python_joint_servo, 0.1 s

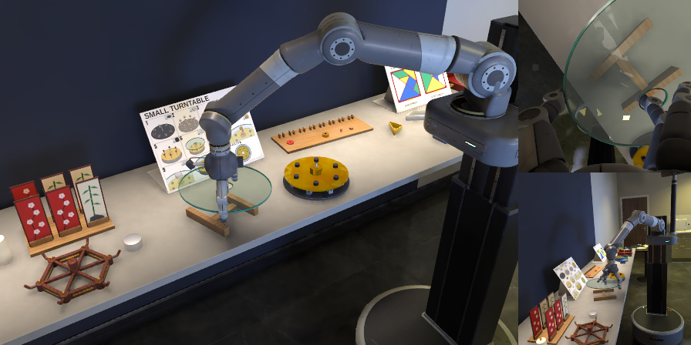R joints 23 70 -11 62 -2 57 64, 671 -341 112, 0 -1 -100, -43 -90 1, 117, tips 0 -74 175, 30 122 159, 0 66 178, -30 117 164. Torso joints 951. Base. Camera 1102 822 972, -37 -77 -53, -89 45 -4
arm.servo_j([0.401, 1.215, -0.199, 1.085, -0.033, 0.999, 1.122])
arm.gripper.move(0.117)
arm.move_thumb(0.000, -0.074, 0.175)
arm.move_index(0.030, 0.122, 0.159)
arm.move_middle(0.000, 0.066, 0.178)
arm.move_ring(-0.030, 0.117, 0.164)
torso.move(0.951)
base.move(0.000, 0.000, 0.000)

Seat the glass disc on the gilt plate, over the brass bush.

arm.servo_j([0.397, 1.086, -0.229, 1.270, -0.008, 0.944, 1.167])
arm.gripper.move(0.102)
arm.move_thumb(0.000, -0.037, 0.176)
arm.move_index(0.030, 0.128, 0.153)
arm.move_middle(0.000, 0.012, 0.170)
arm.move_ring(-0.030, 0.108, 0.170)
